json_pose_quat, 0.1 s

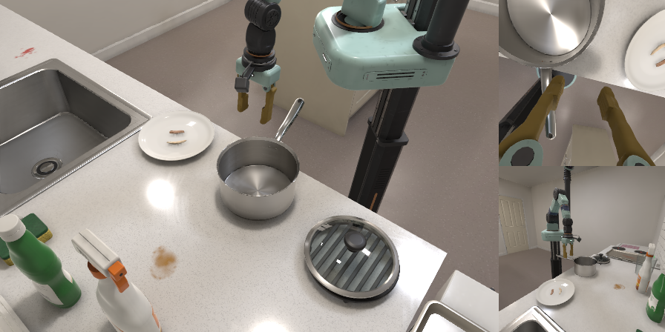R 308 123 141, 7 1 -100, 72 -69 4, 50. Camera 378 806 666, -6 -69 -72, -100 9 -1
{"arm": {"position": [0.308, 0.123, 0.141], "rotation": [0.010, 0.919, 0.393, 0.033], "gripper": 0.050}}

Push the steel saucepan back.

{"arm": {"position": [0.269, 0.135, 0.136], "rotation": [0.000, 0.890, 0.456, 0.011]}}
